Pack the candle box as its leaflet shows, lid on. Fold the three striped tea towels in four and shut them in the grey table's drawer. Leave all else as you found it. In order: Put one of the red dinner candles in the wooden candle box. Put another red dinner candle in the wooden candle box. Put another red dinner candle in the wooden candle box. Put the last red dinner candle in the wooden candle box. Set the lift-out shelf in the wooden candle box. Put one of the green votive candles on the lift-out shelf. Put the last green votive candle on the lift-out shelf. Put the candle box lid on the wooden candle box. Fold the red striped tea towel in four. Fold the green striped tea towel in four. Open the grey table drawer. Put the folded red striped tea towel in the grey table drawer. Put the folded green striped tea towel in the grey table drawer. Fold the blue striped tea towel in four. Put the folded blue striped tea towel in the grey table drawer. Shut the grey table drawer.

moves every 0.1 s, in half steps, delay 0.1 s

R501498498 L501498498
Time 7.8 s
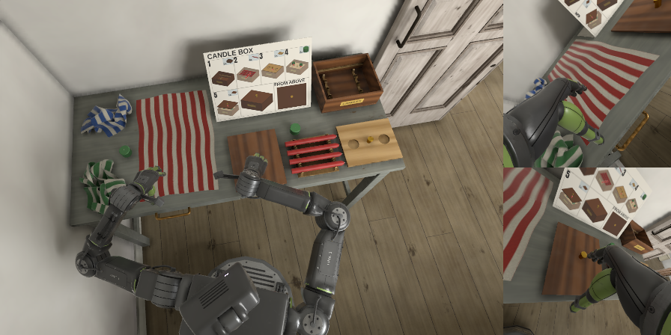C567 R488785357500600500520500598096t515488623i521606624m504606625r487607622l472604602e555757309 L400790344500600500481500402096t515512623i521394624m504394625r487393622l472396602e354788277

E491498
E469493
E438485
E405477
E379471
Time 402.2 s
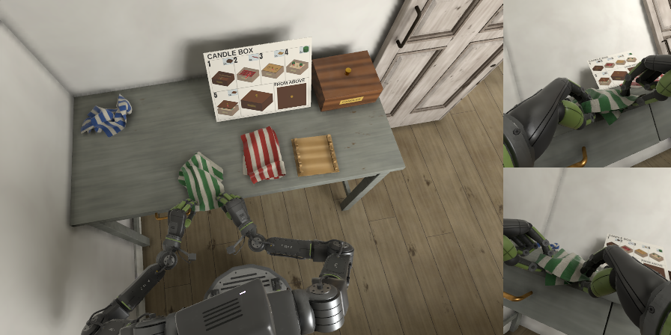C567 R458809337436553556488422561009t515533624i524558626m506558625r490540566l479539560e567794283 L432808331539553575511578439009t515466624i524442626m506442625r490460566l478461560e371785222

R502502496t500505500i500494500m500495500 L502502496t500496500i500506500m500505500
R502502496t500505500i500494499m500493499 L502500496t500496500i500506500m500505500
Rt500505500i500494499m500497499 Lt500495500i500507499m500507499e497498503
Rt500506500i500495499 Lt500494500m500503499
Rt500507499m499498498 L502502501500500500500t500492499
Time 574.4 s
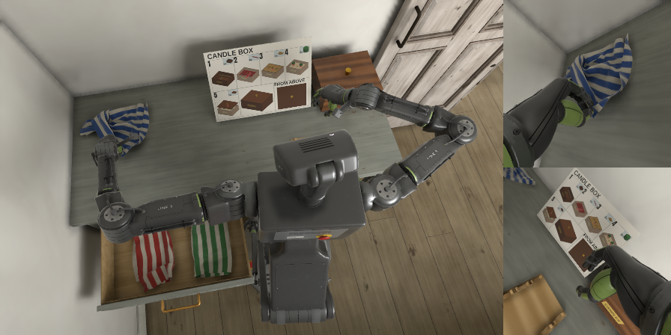C567 R554763414486599501440490579040t515519624i524574625m506574625r490540566l479539559e648728370 L357793382500600500560500420000t516457622i523443625m506445624r490457556l478459551e400721296

L519484521500502500500
L526478529
L532472537500502502500
L535470542500504502500
L536470544500504500500
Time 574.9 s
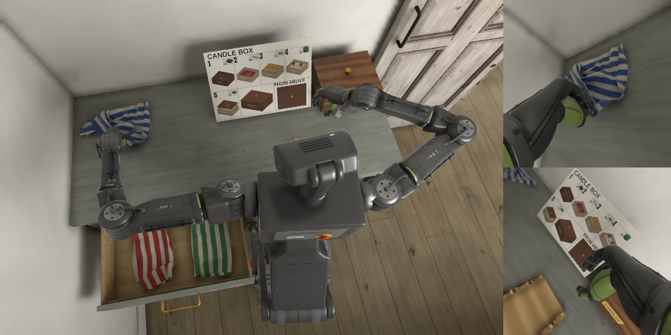C567 R554763414486599501440490579040t515519624i524574625m506574625r490540566l479539559e648728370 L363787390500600500558500419000t516457622i523443625m506445624r490457556l478459551e399722300

L536470544
L538468545500504500500
L539468541
L543468536502504500500
L544466528501506502500
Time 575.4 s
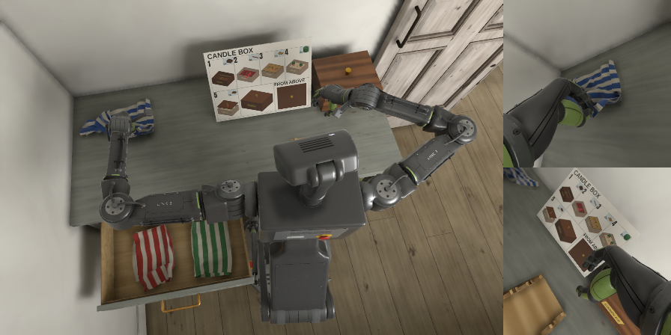C567 R554763414486599501440490579040t515519624i524574625m506574625r490540566l479539559e648728370 L373780402500600500556500417000t516457622i523443625m506445624r490457556l478459551e397726307

L551466519500506506500
L553464511500508508500
L556464508500508508500
L558464507500508506500
L558464507500510506500
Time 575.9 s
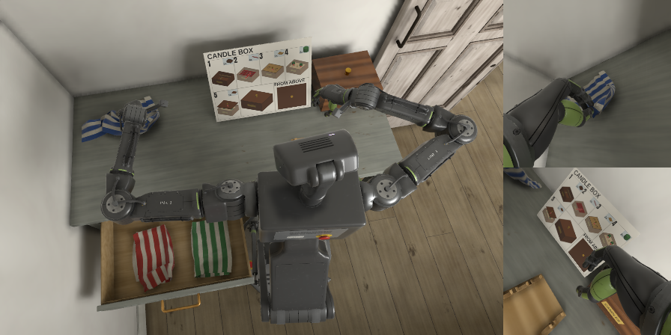C567 R554763414486599501440490579040t515519624i524574625m506574625r490540566l479539559e648728370 L387770407494600501550504414000t516457622i523443625m506445624r490457556l478459551e397727309

L557464504500510508500
L557466504498508508500
L558464507498508508500
L558464507500508508500
L557466504500508508500
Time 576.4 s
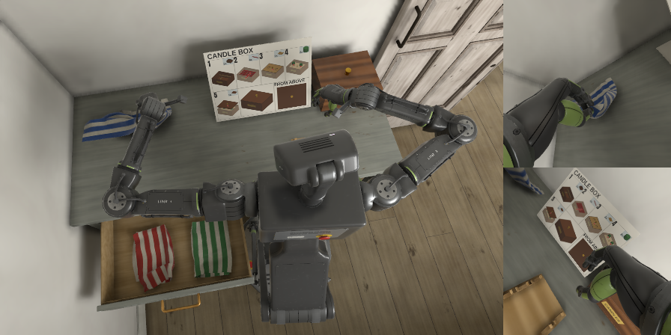C567 R554763414486599501440490579040t515519624i524574625m506574625r490540566l479539559e648728370 L402761409486599501542507410000t516457622i523443625m506445624r490457556l478459551e396730315

L559464505500510506500
L556464506500510506500
L550468505500508506500
L543474503499506506500e502506540
L531480502499504504500e503500530
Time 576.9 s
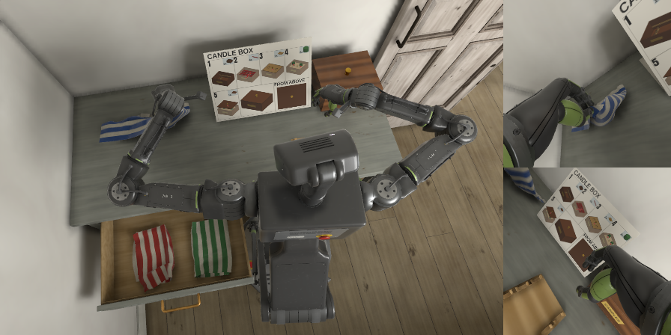C567 R554763414486599501440490579040t515519624i524574625m506574625r490540566l479539559e648727370 L417752411480598503535510407000t516457622i523443625m506445624r490457556l478459551e397733326

L520486501
L511492499500502502500
hold
L500498498
hold
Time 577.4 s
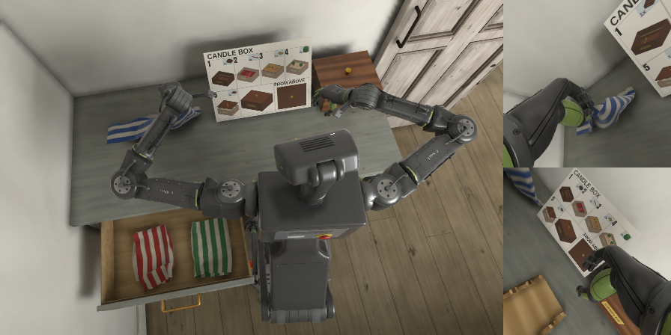C567 R554763414486599501440490579040t515519624i524574625m506574625r490540566l479539559e648727370 L420750411478597502532510406000t516457622i523443625m506445624r490457556l478459551e397733329

hold
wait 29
B495499502
B483496507
B469493514
B457490520
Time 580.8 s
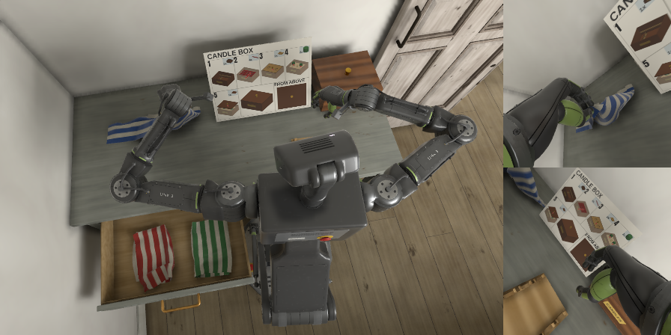C567 R553763409486599500438491578040t515519624i524574625m506574625r490540566l479539559e649727365 L419751403478598501535509407000t517457622i523443625m506445624r490457556l478459551e399733318

B449488523
B445488524
B446488524
L500502506500500500500 B450488523
B459490519
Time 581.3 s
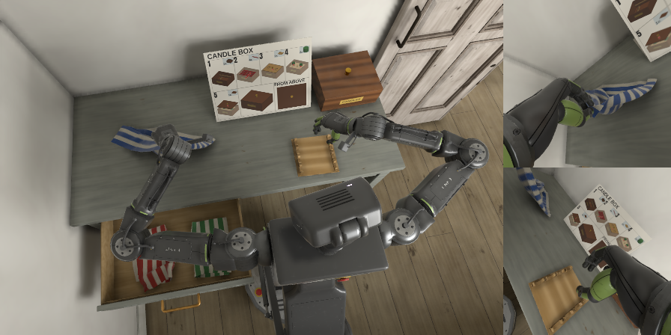C567 R553763380486599500431490572040t515519624i524574625m506574625r490540566l479539559e652727348 L420750362478598500543510410000t517457622i523443625m506445624r490457556l478459551e407733278

B471494513
B485497507
hold
hold
hold
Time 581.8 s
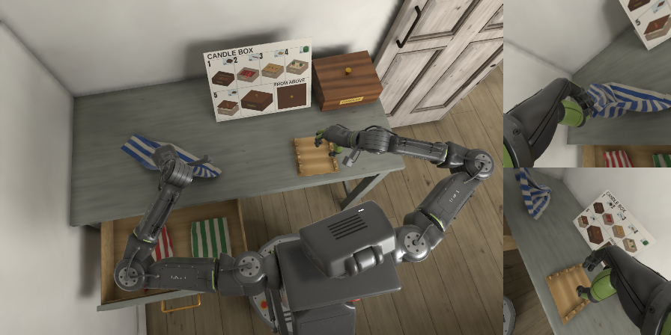C567 R554763374486599499429491570040t515519624i524574625m506574625r490540566l479539559e653727343 L421751352478597500545510411000t516457622i523443625m506445624r490457556l478459551e410733267

hold
hold
hold
hold
hold
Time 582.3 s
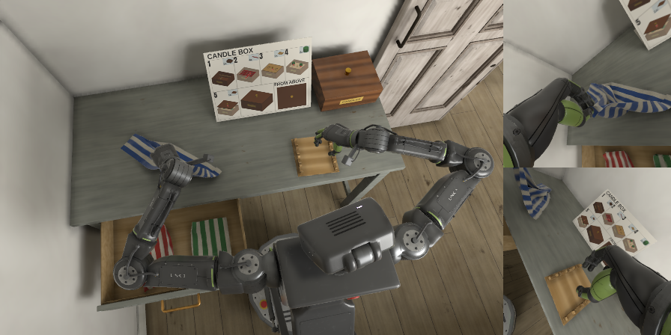C567 R554763373486599500429490570040t515519624i524574625m506574625r490540566l479539559e653727343 L421750352478597500545510411000t516457622i523443625m506445624r490457556l478459551e410733267

hold
hold
hold
hold
hold
R498498499498502504500 L506492500
